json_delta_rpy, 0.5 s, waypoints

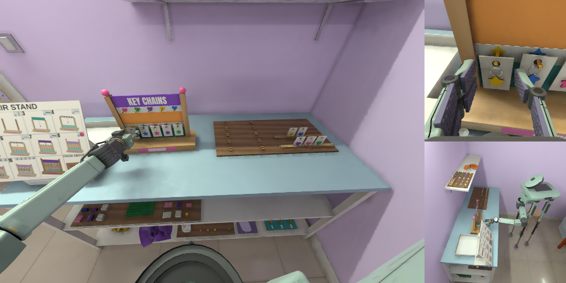R 892 156 115, 93 -15 -34, -16 -99 0, 53. Base. Head -21 42. Camera 235 -30 551, 70 -27 -66, -35 -94 0

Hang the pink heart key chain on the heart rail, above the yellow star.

{"arm": {"position": {"x": -0.1, "y": 0.1, "z": 0.0}, "rotation": {"roll": 0.0, "pitch": 0.0, "yaw": 0.1}, "grip": 0.30}, "base": {"forward": -0.1, "left": -0.1, "turn_left": 0.0}, "head": {"pan": 0.1, "tilt": 0.0}}
